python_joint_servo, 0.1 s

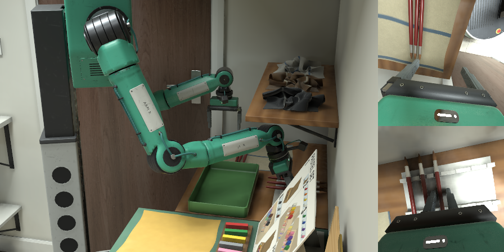R joints 21 16 -23 80 6 -74 42, 661 -272 821, 39 -15 -91, -36 -93 0, 26. L joints 11 2 -11 102 4 -112 -99, 514 188 887, 1 0 -100, -94 35 -1, 110. Torso joints 802. Base. Camera 113 -1744 1629, 12 93 -35, 99 -13 -1
right.servo_j([0.360, 0.280, -0.402, 1.395, 0.103, -1.298, 0.732])
right.gripper.move(0.026)
left.servo_j([0.195, 0.034, -0.190, 1.778, 0.077, -1.948, -1.723])
left.gripper.move(0.110)
torso.move(0.802)
base.move(0.000, 0.000, 0.000)

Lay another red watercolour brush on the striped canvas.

right.servo_j([0.358, 0.280, -0.404, 1.399, 0.095, -1.296, 0.736])
right.gripper.move(0.000)
